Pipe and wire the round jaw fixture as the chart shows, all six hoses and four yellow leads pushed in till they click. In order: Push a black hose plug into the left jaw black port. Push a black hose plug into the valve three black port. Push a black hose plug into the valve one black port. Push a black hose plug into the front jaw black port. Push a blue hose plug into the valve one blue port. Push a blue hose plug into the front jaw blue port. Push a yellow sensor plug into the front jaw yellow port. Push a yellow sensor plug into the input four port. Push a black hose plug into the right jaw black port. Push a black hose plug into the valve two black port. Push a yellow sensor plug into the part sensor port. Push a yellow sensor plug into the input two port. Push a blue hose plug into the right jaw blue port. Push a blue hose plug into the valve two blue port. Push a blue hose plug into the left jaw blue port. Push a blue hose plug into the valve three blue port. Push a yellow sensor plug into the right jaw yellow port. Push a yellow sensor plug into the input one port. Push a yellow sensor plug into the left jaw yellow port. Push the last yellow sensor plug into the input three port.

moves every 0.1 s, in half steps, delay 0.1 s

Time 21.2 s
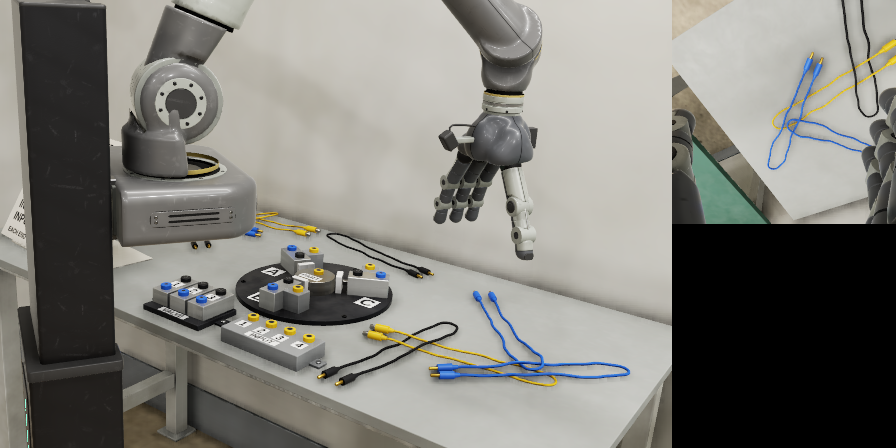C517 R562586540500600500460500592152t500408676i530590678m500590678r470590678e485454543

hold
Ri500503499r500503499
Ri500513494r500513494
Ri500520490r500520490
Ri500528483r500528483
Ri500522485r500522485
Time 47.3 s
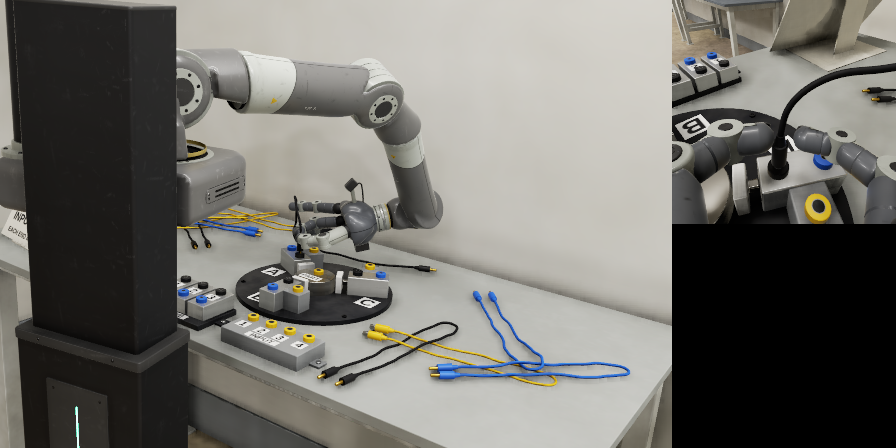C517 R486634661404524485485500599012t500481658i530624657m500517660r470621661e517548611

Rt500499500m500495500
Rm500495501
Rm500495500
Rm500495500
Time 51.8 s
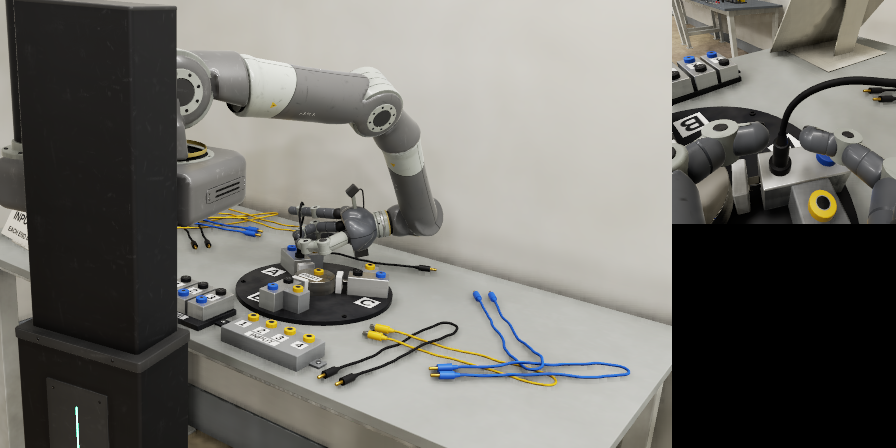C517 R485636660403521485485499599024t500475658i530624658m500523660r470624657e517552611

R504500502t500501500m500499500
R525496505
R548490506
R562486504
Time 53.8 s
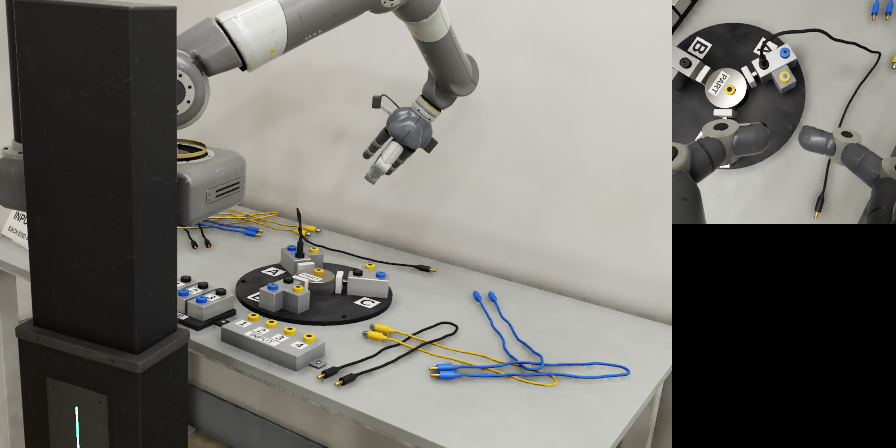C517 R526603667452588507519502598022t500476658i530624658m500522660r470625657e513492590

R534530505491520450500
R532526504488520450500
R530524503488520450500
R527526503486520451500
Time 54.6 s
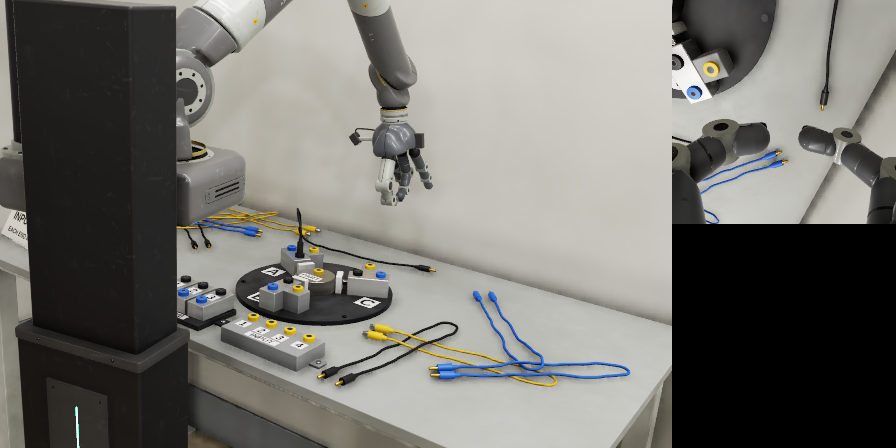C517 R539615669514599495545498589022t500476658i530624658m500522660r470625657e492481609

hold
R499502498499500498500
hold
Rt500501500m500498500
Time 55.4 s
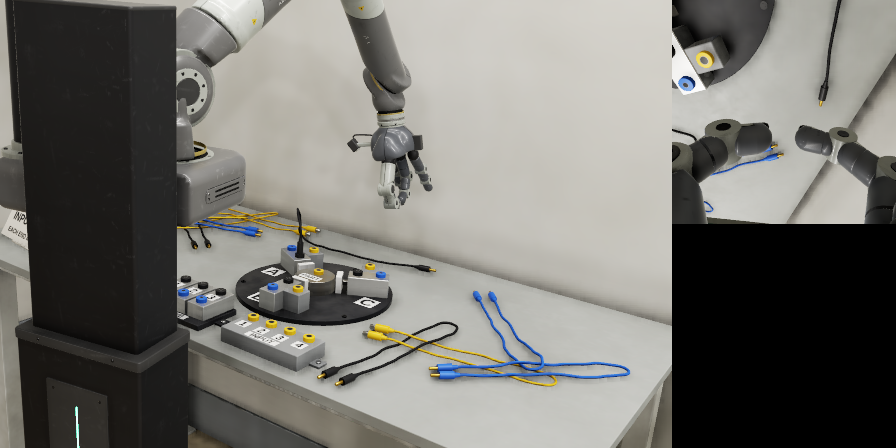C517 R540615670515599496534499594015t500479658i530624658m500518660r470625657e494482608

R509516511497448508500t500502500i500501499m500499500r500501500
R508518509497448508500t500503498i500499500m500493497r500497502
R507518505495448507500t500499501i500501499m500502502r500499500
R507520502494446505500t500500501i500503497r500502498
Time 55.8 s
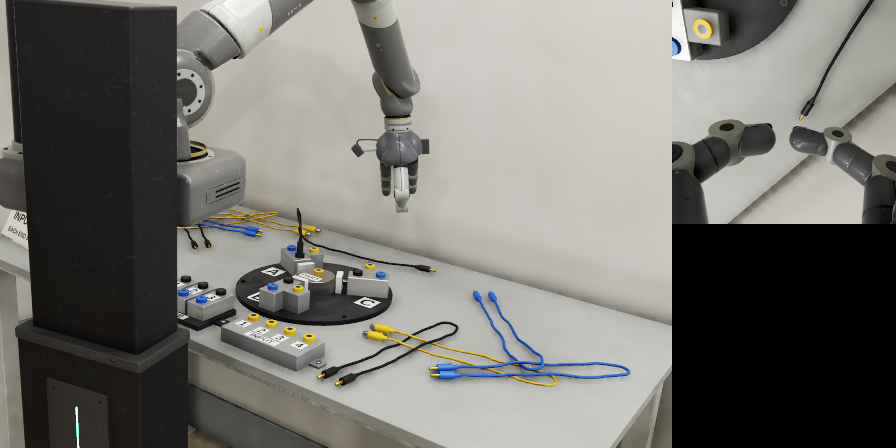C517 R542619672511599498494502600009t500481656i530621660m500513658r470622660e501488605

R512520505494446505500r500505496
R518522511495448504500
R526522520500448506500
R532524525501448507500i500504496
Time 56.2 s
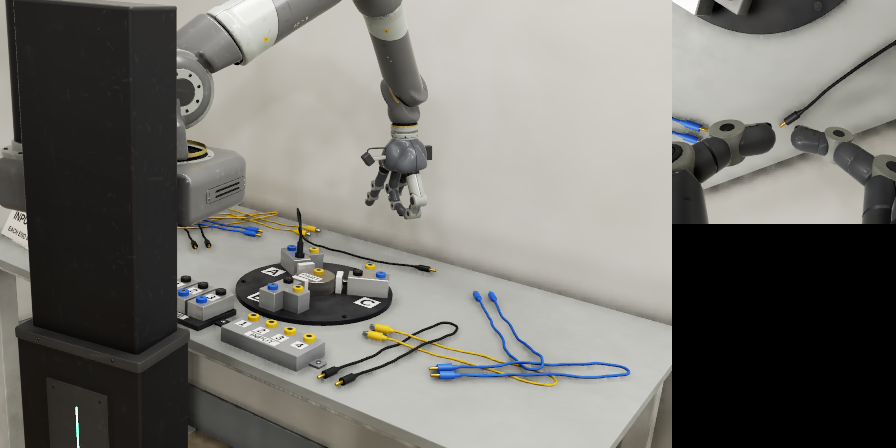C517 R545623674507600498454505589012t500481658i530622660m500516660r470624658e507496604

R540524531502448509500
R544526536504448507500
R546534537504448507500i500503497
R546546537504450510500
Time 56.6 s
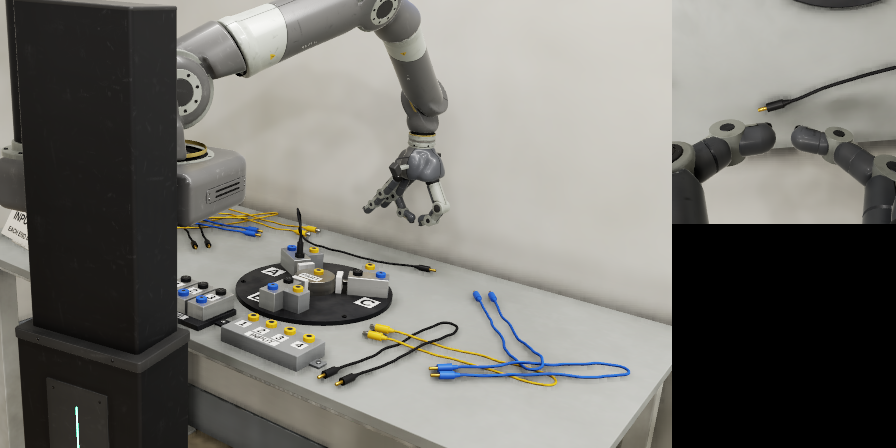C517 R554629681501600501423500563012t500481658i530622660m500516660r470625657e514511606

R535556528502462509500i500503497
R520560517503476503500
R508540509502488499500
R501516502i500503497
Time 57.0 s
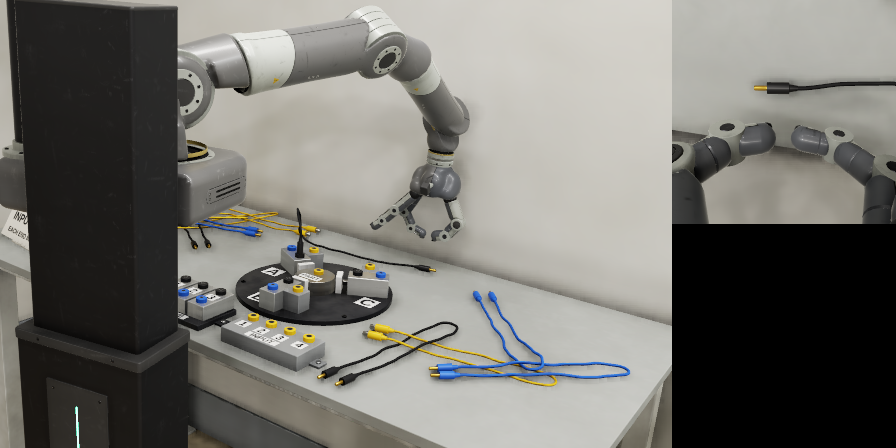C517 R560641686494600502409494542012t500481658i530621660m500516660r470625657e516529611

hold
R502498499
Ri500503497
R503520500
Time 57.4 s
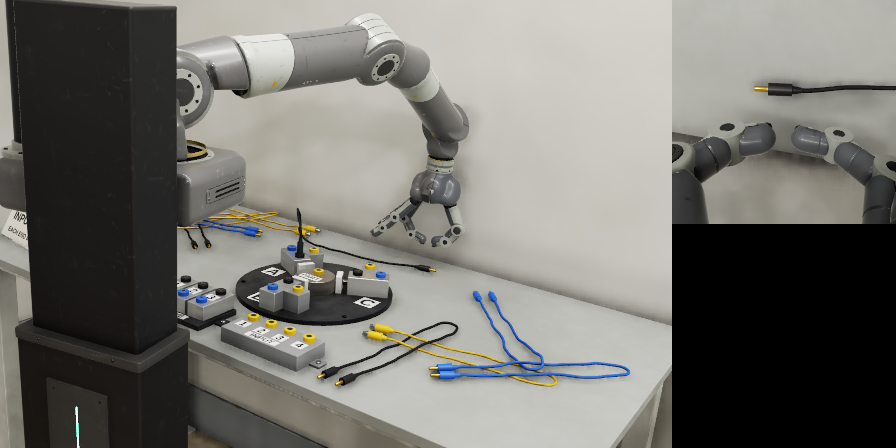C517 R561642686495600502409495541012t500481658i530620661m500516660r470625657e516528611

R503550500i500503497
R503562500i500503497
R501554502i500503497
R495536491500508500500i500503497
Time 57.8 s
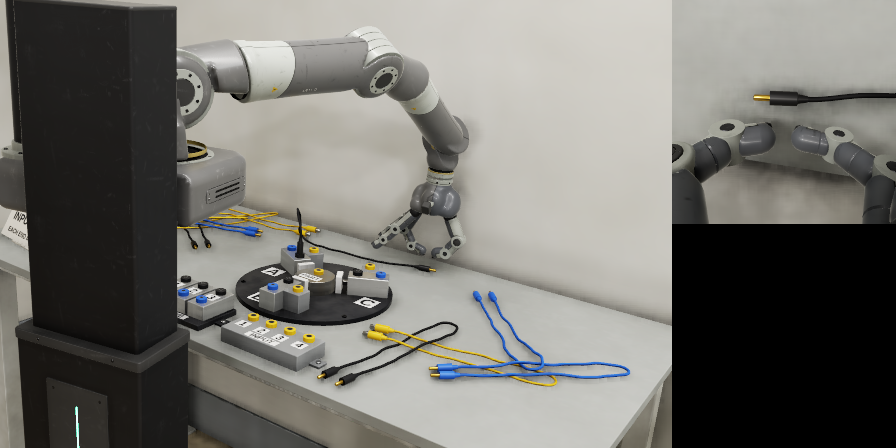C517 R562652686495600502409495541012t500481658i530618663m500516660r470625657e515538613

R487518476500518500500i500503497e513486478
R484504466502524499500i500504496e521462466
R478500463502526499500
R477500462500526500500i500506495
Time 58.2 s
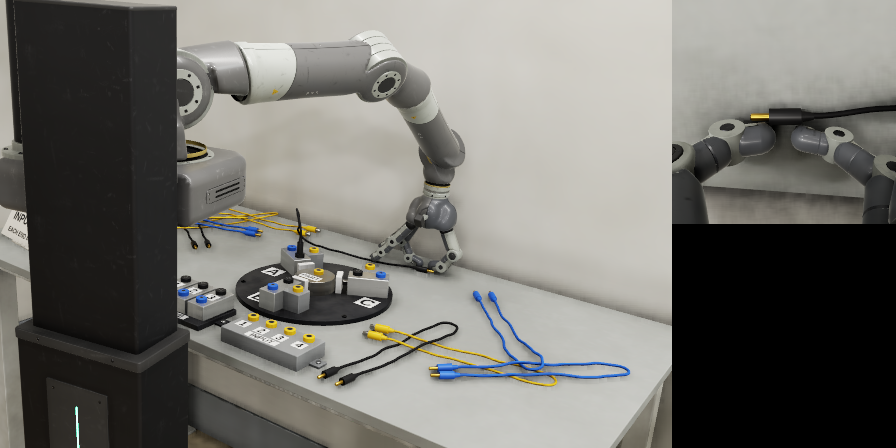C517 R559656681496600503416495554012t500481658i530615665m500516660r470625657e518531608

R477502464501526502500
R485500473501520502500
R492496485498510501500t500499500i500505496m500502500
R499486498t500495500i500505496m500506500
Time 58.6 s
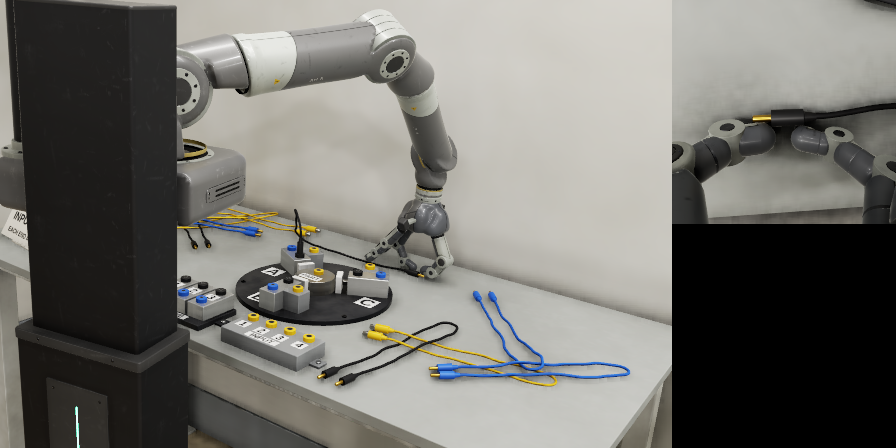C517 R555656674496600504426495567012t500481658i530618663m500516660r470625657e520525604

R502474509i500505496m500505500
R507450508500508500500i500504496
R508426501500518497500i500503497
R509436495500532494500
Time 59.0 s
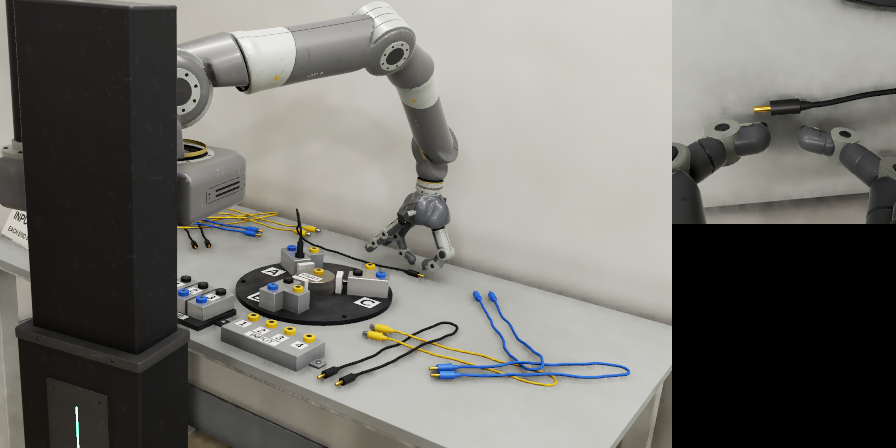C517 R556647675497600504430495571021t500477658i530623659m500521660r470625657e518517603

R509468492502546493500
R506494489500554494500
R501500483499556493500
R493498477501554492500
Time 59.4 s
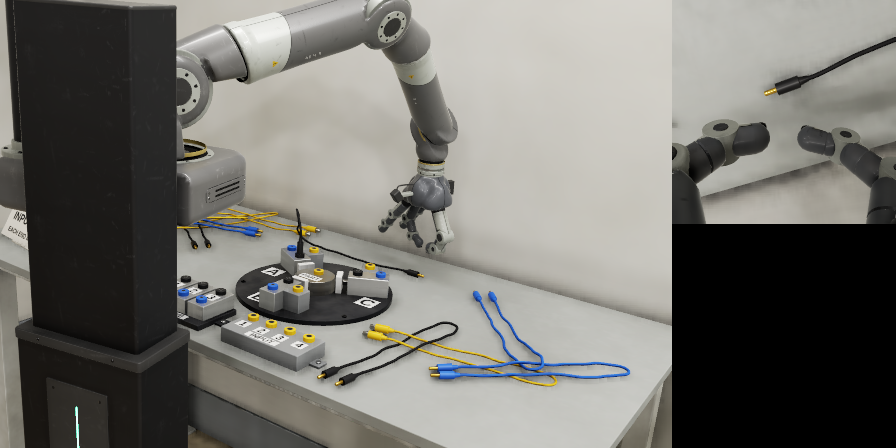C517 R557641673503600504459498591022t500476658i530624657m500521660r470625657e515509604

R485496473501554492500
R479494470499554493500e472462511
R475492469499554493500
R474490467499554493500
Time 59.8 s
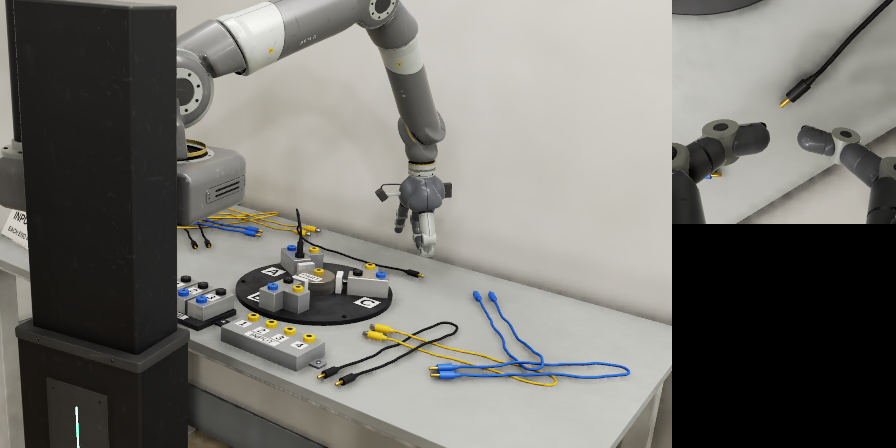C517 R554640667511599501500499600022t500476658i530624657m500521660r470625657e508501607

R474488473498554491500
R477486486496554490500
R482486500495554488500
R492488528492552485500
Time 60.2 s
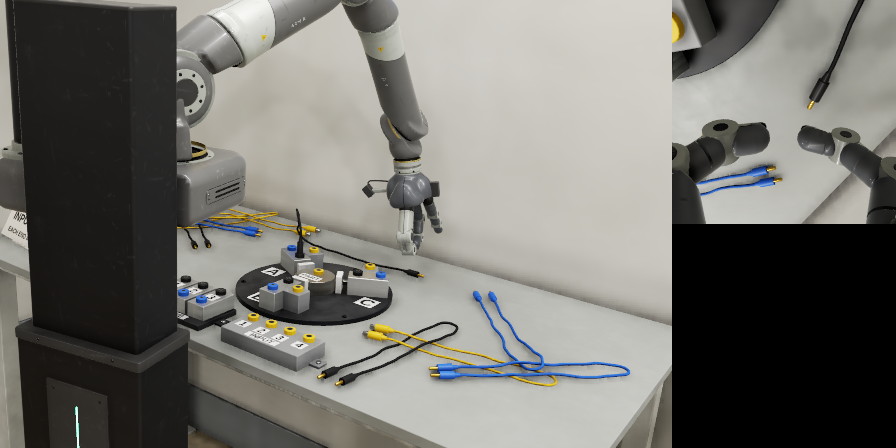C517 R549637662517598494541498591022t500476658i530624657m500521660r470625657e498494614

R504494563487546482500
R507518566490532485500
R503546543494518490500
R503542516
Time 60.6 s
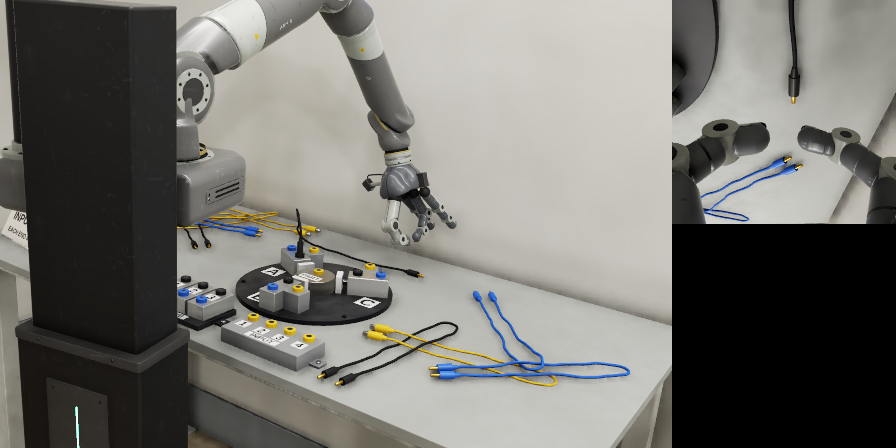C517 R549639673524595482567498575022t500476658i530625657m500521660r470625657e491506629

R501518504499500498500
hold
R499502498
hold
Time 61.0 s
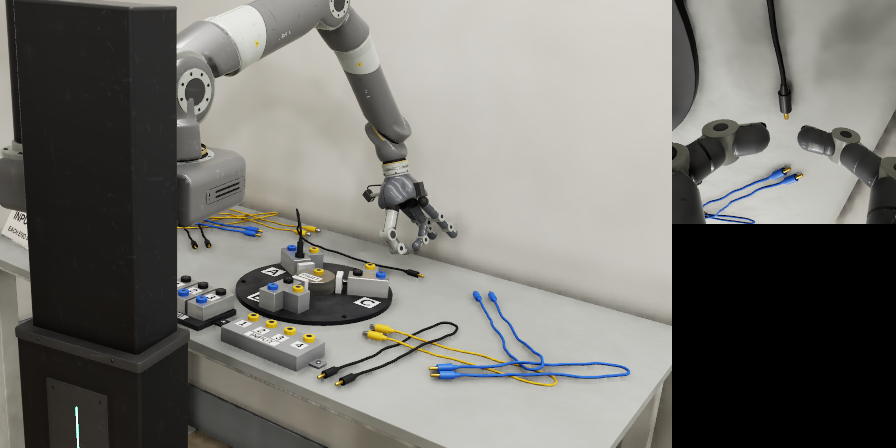C517 R550643674525595480568498573022t500476658i530625657m500521660r470625657e491509630

hold
R498518504500492500500
R497536505500484500500
R497550505500484500500
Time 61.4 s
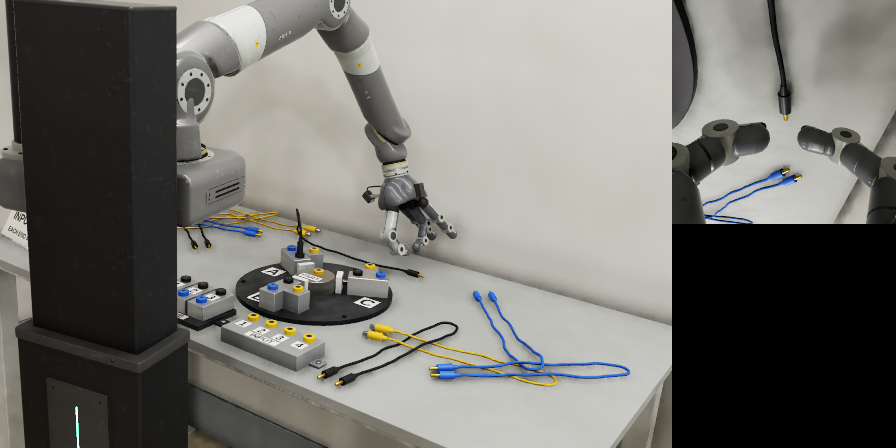C517 R549646674525595481565498576022t500476658i530625657m500521660r470625657e491511631

R498550504502486499500
R500542500
R500528500
R501514502
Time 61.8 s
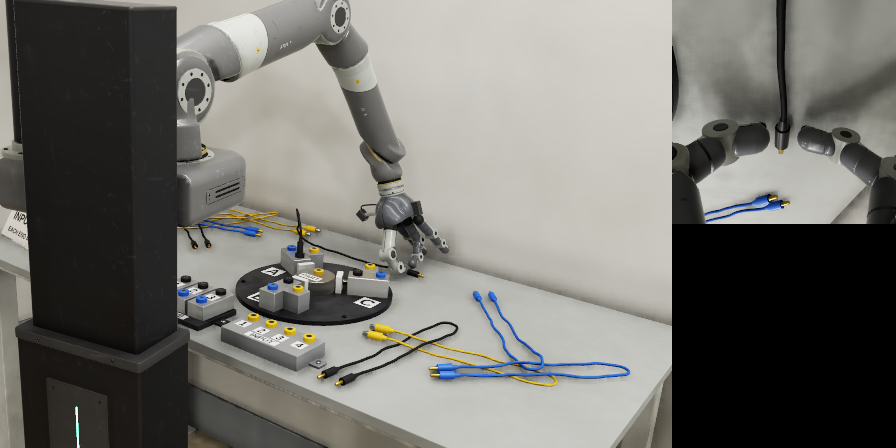C517 R549656675527595483558497581022t500476658i530625657m500521660r470625657e492517633

hold
hold
Rt500504501m500496500
Rt500505501m500495500
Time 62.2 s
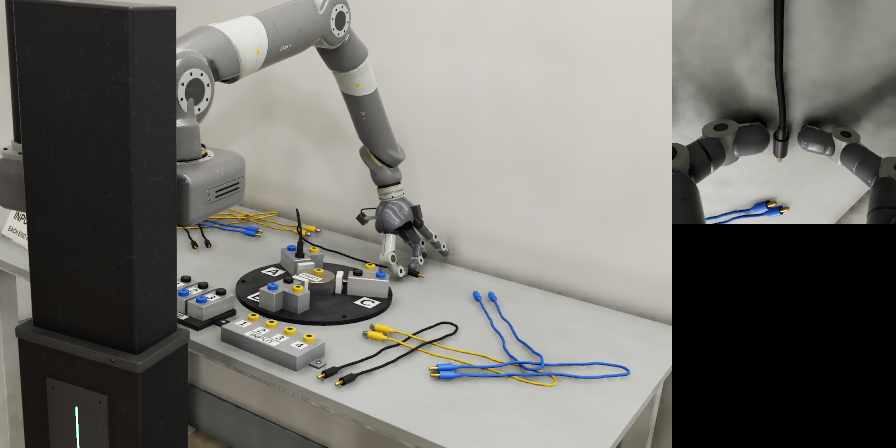C517 R549656675527595484558497581021t500477657i530625656m500521660r470625657e492517633

Rm500495500
Rt500503501m500495500
Rt500503501m500495500
Rm500495500
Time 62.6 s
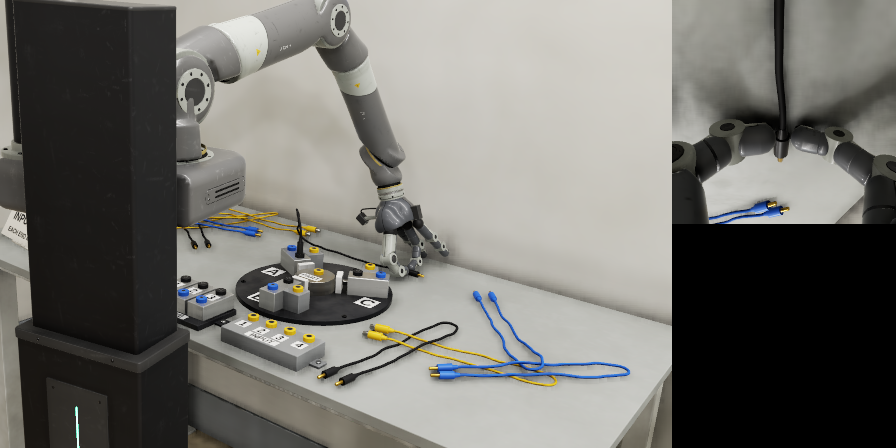C517 R549656675527595484558497581009t500482658i530625656m500514660r470625657e492517633

Rt500503500m500495500
Rt500501499i500499501m500495497
Ri500496504r500498502
Rt500503499i500494505m500494497r500497503
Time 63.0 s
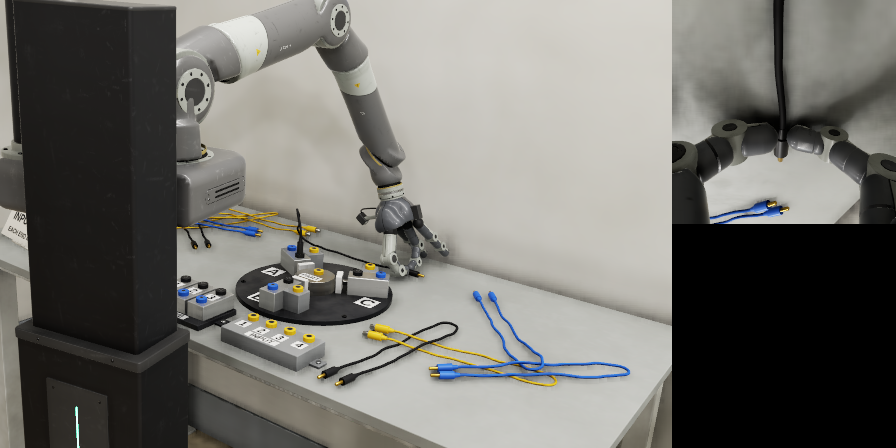C517 R549656675527595484558497581006t500482657i530625657m500512660r470624657e492517633

Rt500503499
Rt500504499i500496503r500497502
Rt500504498i500493506m500493497r500497502
R499498496
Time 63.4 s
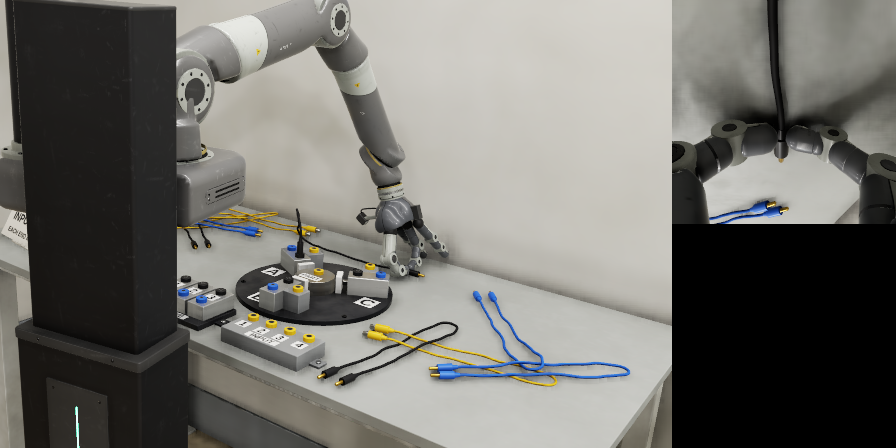C517 R549656675528595485558496581006t500483657i530623658m500512660r470620661e492517633

R498468491497498503500t500505498i500492506m500492496r500494504e505474488
R495432486t500506497i500494505m500491495r500494505e503442476
R492404470498494504500t500507497i500495503m500490495r500494504
R487396448498490507500i500496503m500489494r500496503
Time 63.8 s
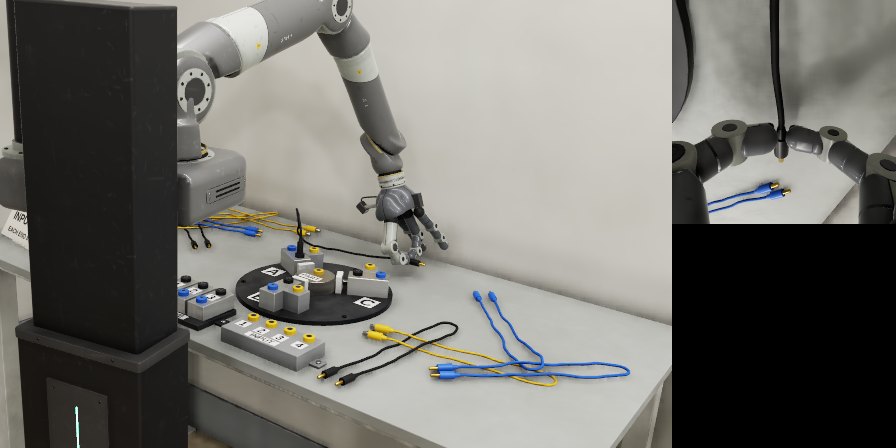C517 R548644671527595485556498583006t500483658i530616664m500512660r470614665e492505628

R481404426496486511500
R473416412495484515500t500508496i500497502m500487493r500498501
R456424411497484521500
R439428421498484528500t500509495i500497502m500485491r500498502
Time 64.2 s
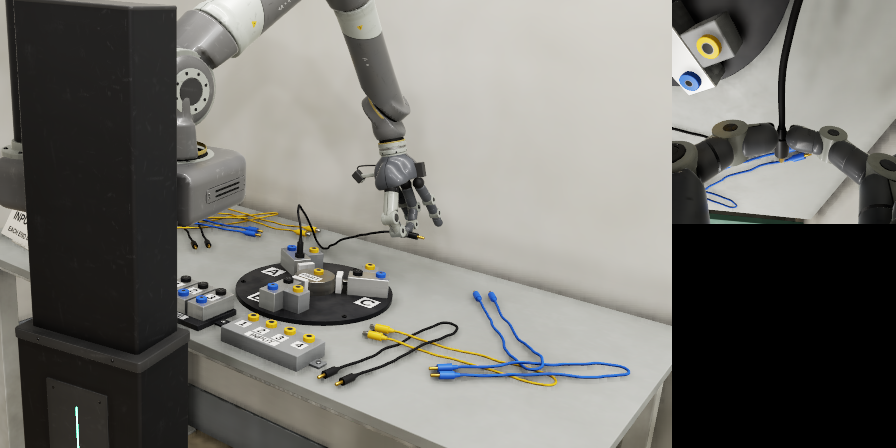C517 R541624654519597486546504589005t500483658i530611667m500512661r470611667e491482611

R424430431498484534500
R413434443499486538500t500510494i500497502m500484490r500497502
R405436455499488541500
R401438462496490544500t500511494i500497502m500482489
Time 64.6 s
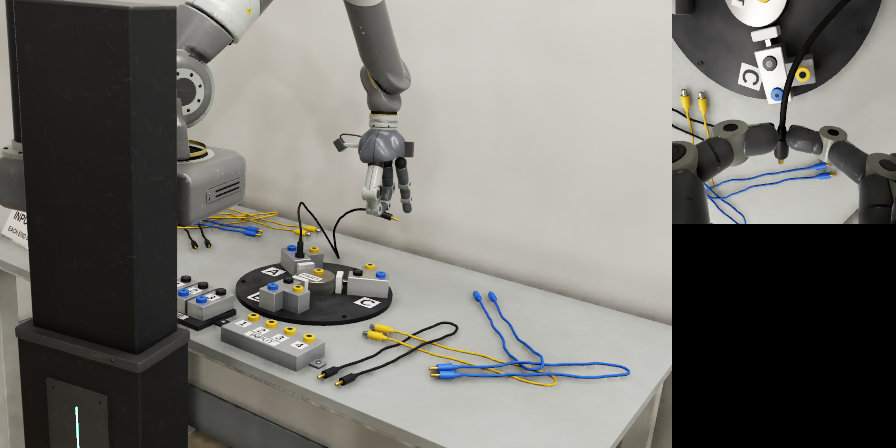C517 R522610641495599487532513594005t500483658i530609669m500512661r470608670e490469593

R397444467497492545500r500498501
R396450469498494547500
R393460466499496551500t500512493i500498501m500480487r500497502e517496459
R389472461502498554500i500497501e528506459
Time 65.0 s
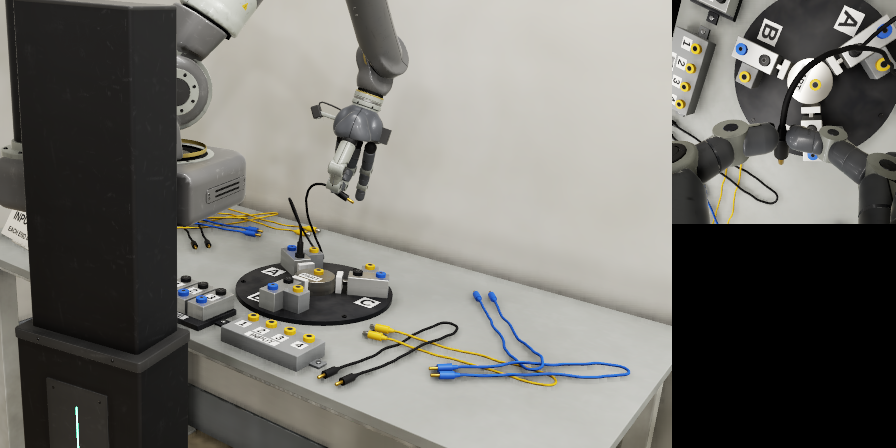C517 R498599634464592486521523595005t500483658i530606670m500512661r470606670e489465583

R390492456508498554500
R391512451512500556500t500513492i500498501m500478486r500498501
R397534446516500558500
R407552445520500557500t500514492i500498502m500477485r500497501
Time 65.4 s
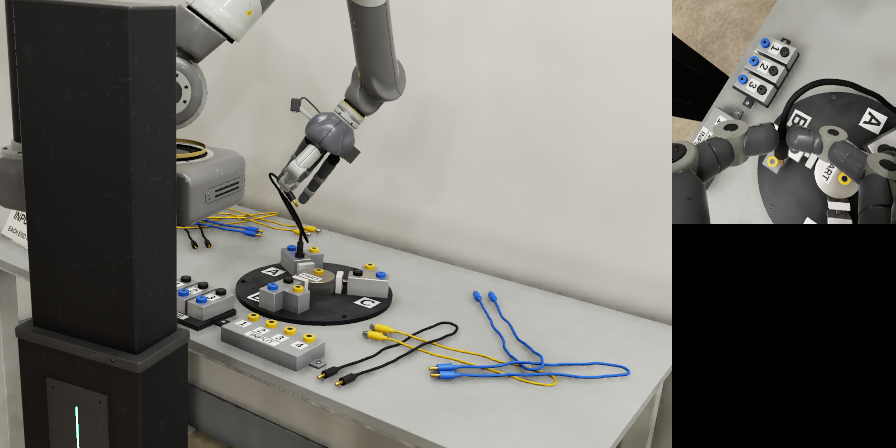C517 R474600623431572492510521597005t500483658i530603672m500512661r470603672e500471575

R414566445522500555500t500515491i500497502m500476484r500497501e597600484
R420578445522500553500e585614519
R427586452519500547500t500516490i500497501m500474482r500498501e572624543
R440588459516498539500e557630554
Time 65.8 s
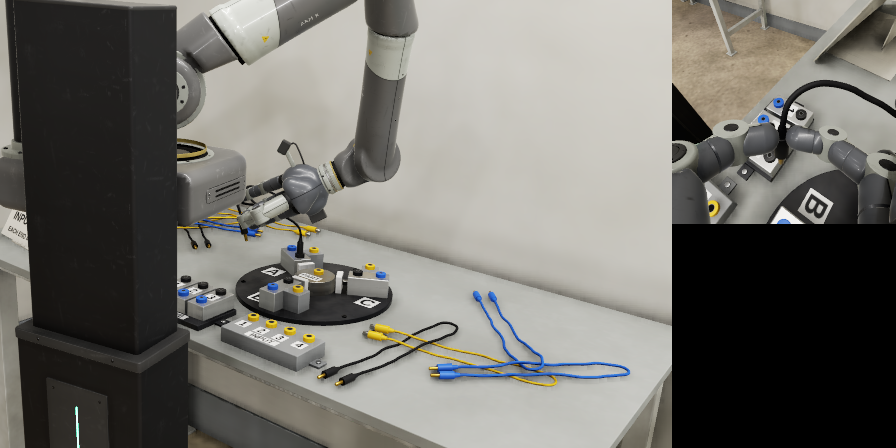C517 R456616612409540501504507600005t500484658i530601674m500512661r470600673e519496577

R460582469510498526500t500517489i500497501m500473481r500498502e543618540
R476572481506498513500e530594519
R486544491t500518489i500497501m500472480r500497502e515554505
R495516497500500500500e504516502
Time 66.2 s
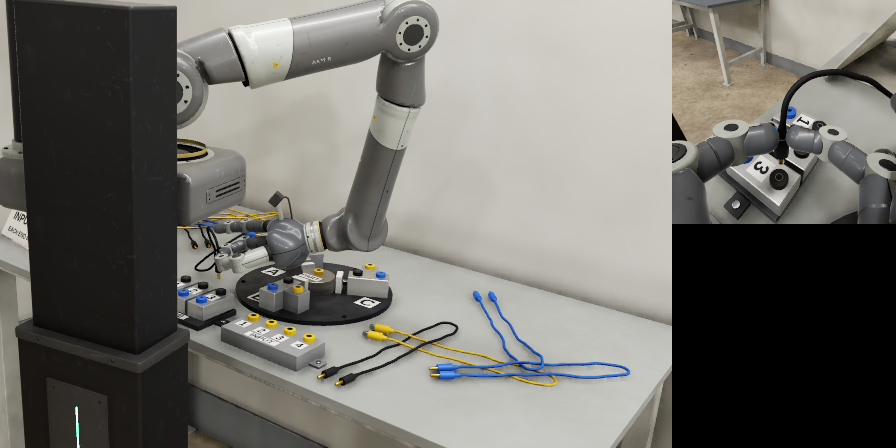C517 R449631608404527501502501600005t500484658i530598675m500512661r470598675e527517582

Ri500497502e498500504
Rt500514491i500496502m500477484r500497501
Rt500511494i500494503m500482489r500495502
Rt500509495i500496502m500484491
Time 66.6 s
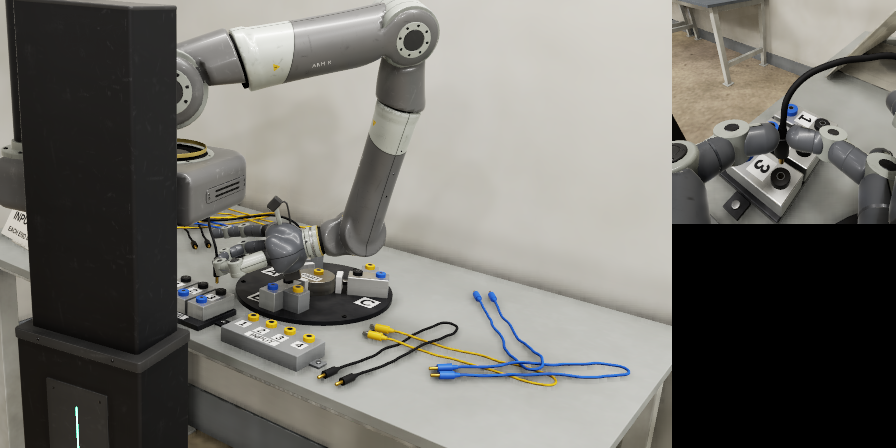C517 R449631607404527501502502600005t500484658i530593677m500512661r470595676e526517583

Ri500499500
Ri500502499r500500499
hold
R503500500
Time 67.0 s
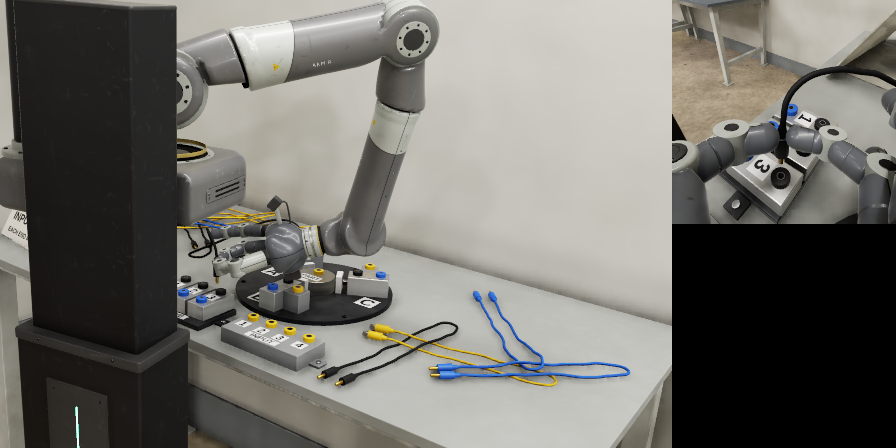C517 R449631607404527501502502600005t500484659i530593677m500512661r470592677e526517583

R511504501
R516508500
R513508499
R506508500
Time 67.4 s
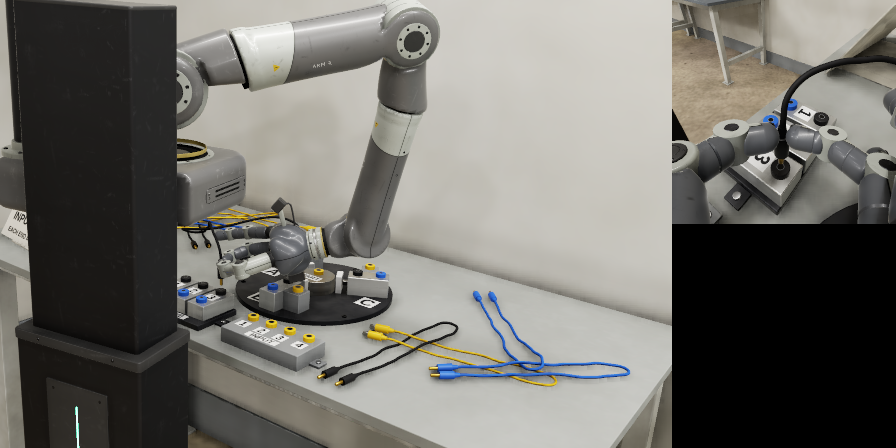C517 R452632608404527502502502600005t500484659i530593677m500512661r470593676e527518582

R500508500
R496510501
R494510500
R497508500
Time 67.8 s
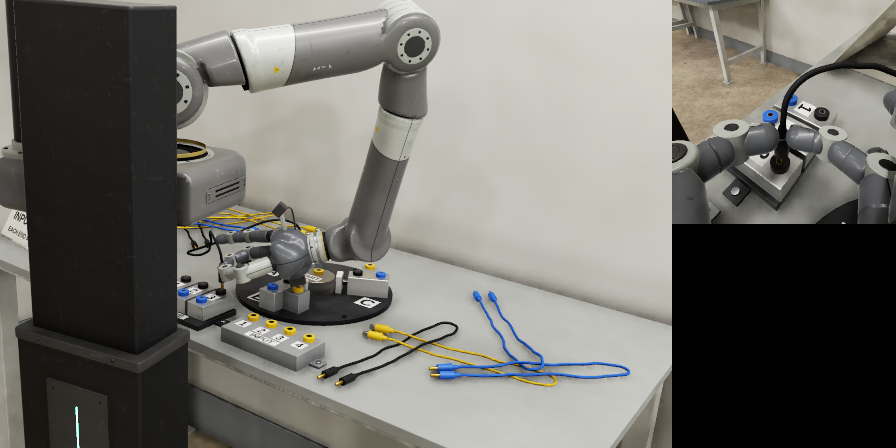C517 R452635608404527501502502600005t500484659i530593677m500512661r470593676e527520583

R500512500
R503516500i500501500r500501500
R503516500t500511493m500482488
R503516500t500513492m500479486r500501500
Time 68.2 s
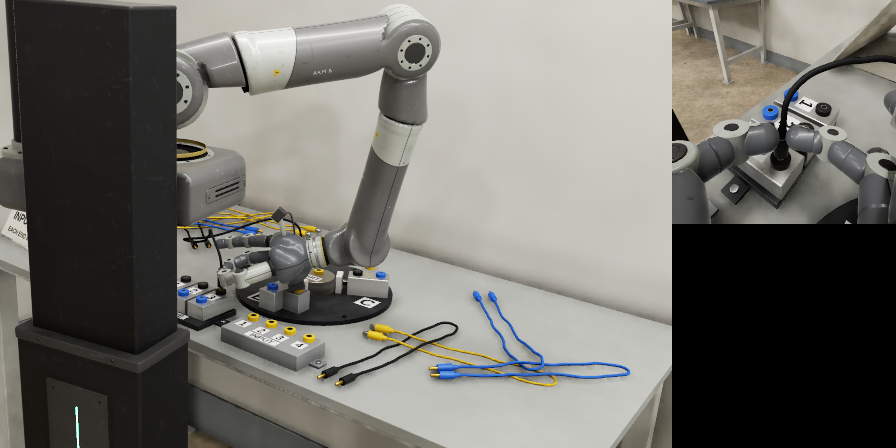C517 R452637608404527502502502600005t500484659i530594677m500512661r470594676e528523583

R503516500t500515491m500476484
R503516500t500516490m500474482
Rt500518488m500472479
Rm500471479
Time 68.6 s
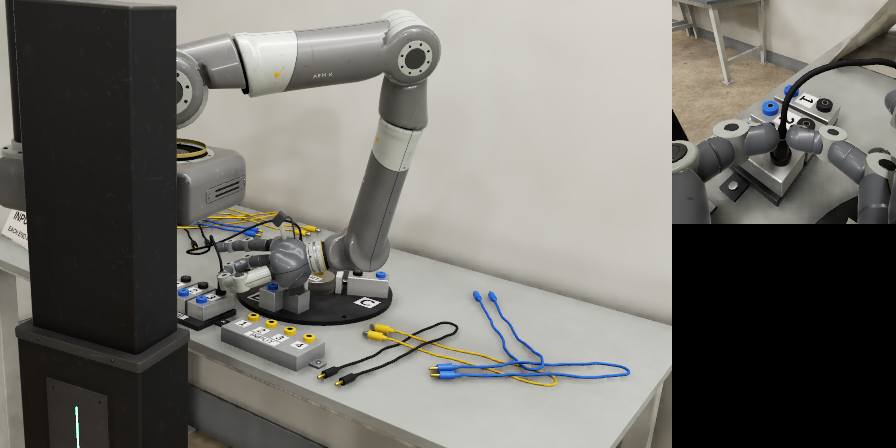C517 R452638608404527502502502600005t500484659i530594677m500512661r470595676e528524583

hold
hold
hold
hold
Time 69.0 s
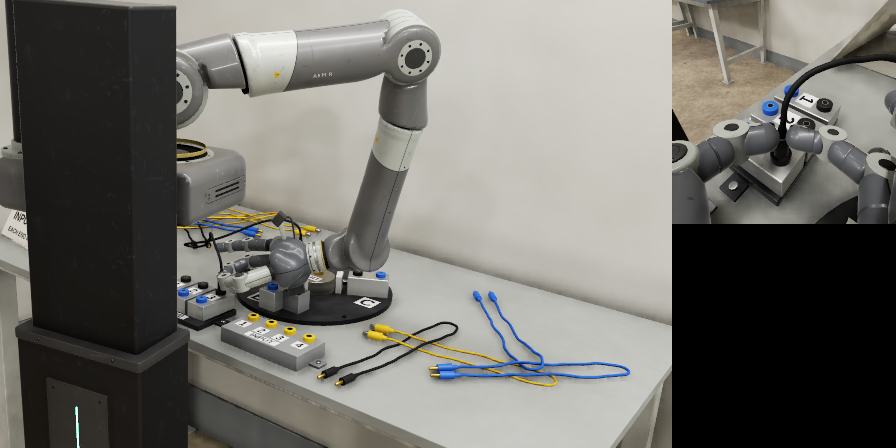C517 R452638608404527502502502600005t500484659i530594677m500512661r470595676e528524583

hold
hold
hold
hold
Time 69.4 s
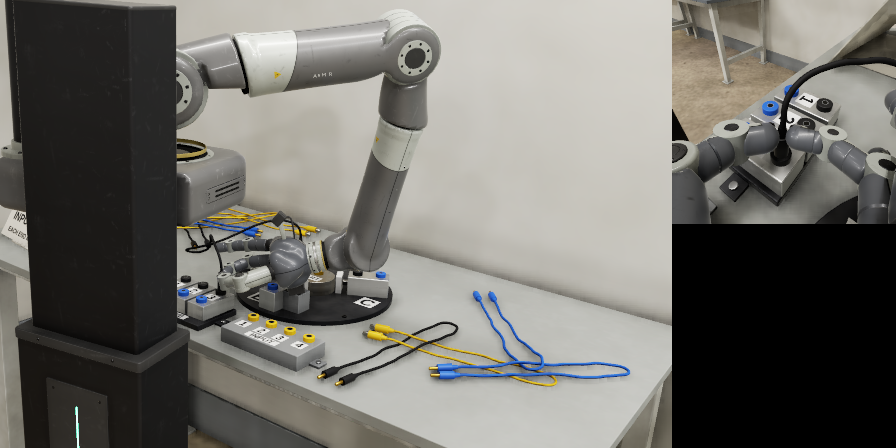C517 R452638608404527502502502600005t500484659i530594677m500512661r470595676e528524583

hold
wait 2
R503506500t500513492m500479486
R503502500t500504498m500493497
Rt500499500m500501500
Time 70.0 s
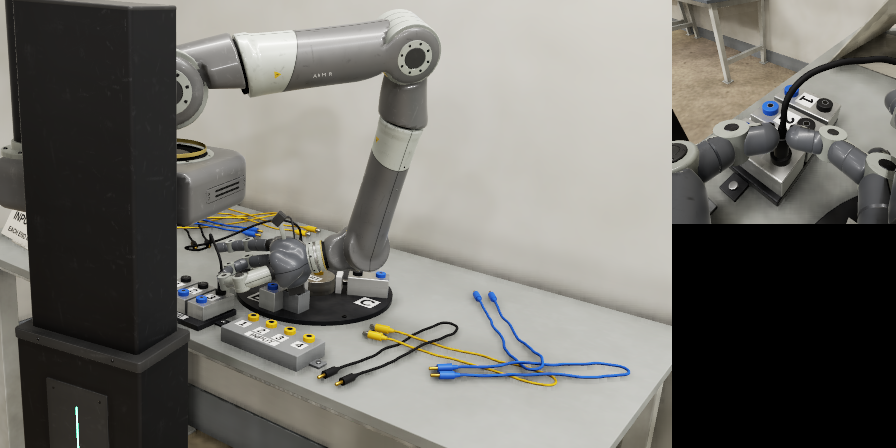C517 R452638608404527502502502600005t500484659i530594677m500512661r470595676e528524583

Rt500497500m500502500
Rt500496500m500504500
Rt500495500i500502499m500505500r500502499
Rt500492499i500516492m500510499r500514493
